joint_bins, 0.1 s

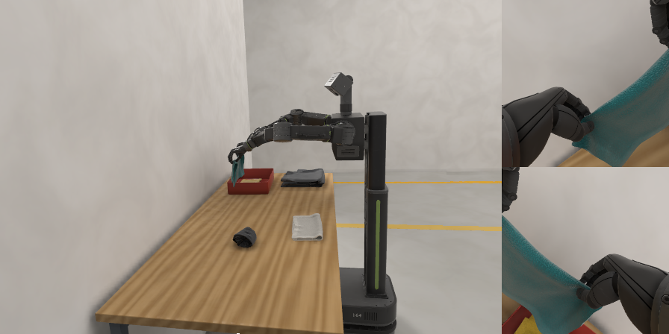R joints 101 29 -112 85 42 -48 81, 698 -109 241, 34 1 -94, 94 5 34, 3, tips 14 34 103, 18 50 105, 4 50 105, -11 45 103, -23 47 92. L joints 98 24 -107 85 39 -59 87, 687 78 240, 34 2 -94, -94 -5 -34, 3, tips 14 -35 103, 18 -50 105, 4 -50 105, -11 -45 102, -23 -46 92. Torso joints 746. Base. Camera 134 2078 676, 22 -95 -22, -98 -21 -6

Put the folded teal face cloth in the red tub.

128 128 128 128 128 128 128 0 128 128 128 128 128 128 128 128 128 128 128 128 128 128 128 128 128 128 128 128 128 128 0 128 128 128 128 128 128 128 128 128 128 128 128 128 128 128 128 130 105 128
